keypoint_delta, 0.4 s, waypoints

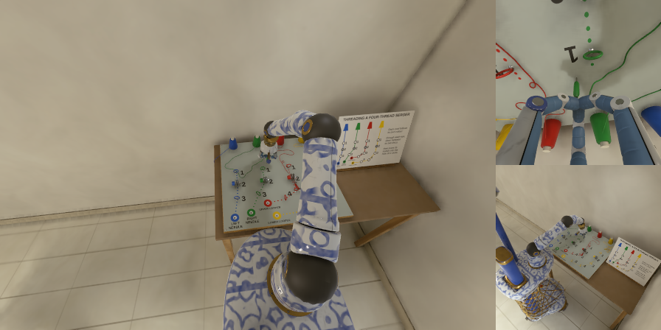R 109 755 668, 1 97 24, -82 -13 55, 0, tips 0 -5 135, 6 4 135, -6 4 136. Base. Head -6 51. Camera 1595, 0 78 62, 100 0 0

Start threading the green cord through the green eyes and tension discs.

R501502508503500497496498502t500507495i491495494m509494493 B500500500 E501500
